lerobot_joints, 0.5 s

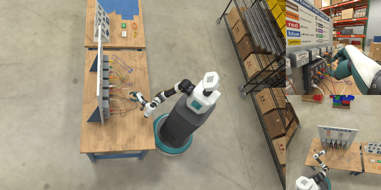R joints 13 24 111 -65 -106 97, 362 -507 323, 28 -78 -56, -53 -61 58, 16, tips 14 25 125, 15 69 125, 7 44 74, -10 40 66, -21 39 60. Torso joints 359. Base. Camera 1050 -46 1968, -42 -21 -88, -64 76 12
{"j1.pos": 13.1, "j2.pos": 24.4, "j3.pos": 110.9, "j4.pos": -65.1, "j5.pos": -105.8, "j6.pos": 96.6, "grip.pos": 17, "thumb_x.pos": 14.4, "thumb_y.pos": 25.0, "thumb_z.pos": 124.8, "index_x.pos": 15.2, "index_y.pos": 68.7, "index_z.pos": 125.3, "middle_x.pos": 6.6, "middle_y.pos": 43.9, "middle_z.pos": 73.9, "ring_x.pos": -9.7, "ring_y.pos": 40.2, "ring_z.pos": 65.8, "little_x.pos": -21.4, "little_y.pos": 38.8, "little_z.pos": 59.5, "t1.pos": 359.5, "forward.pos": 0.0, "left.pos": 0.0, "turn_left.pos": 0.0}

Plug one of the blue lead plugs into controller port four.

{"j1.pos": 12.9, "j2.pos": 24.8, "j3.pos": 110.8, "j4.pos": -64.6, "j5.pos": -106.0, "j6.pos": 96.9, "grip.pos": 17, "thumb_x.pos": 14.6, "thumb_y.pos": 25.1, "thumb_z.pos": 124.8, "index_x.pos": 14.6, "index_y.pos": 68.6, "index_z.pos": 125.6, "middle_x.pos": 6.2, "middle_y.pos": 43.5, "middle_z.pos": 73.6, "ring_x.pos": -9.7, "ring_y.pos": 40.2, "ring_z.pos": 65.9, "little_x.pos": -21.3, "little_y.pos": 38.8, "little_z.pos": 59.5, "t1.pos": 359.5, "forward.pos": -21.6, "left.pos": -42.6, "turn_left.pos": -2.0}
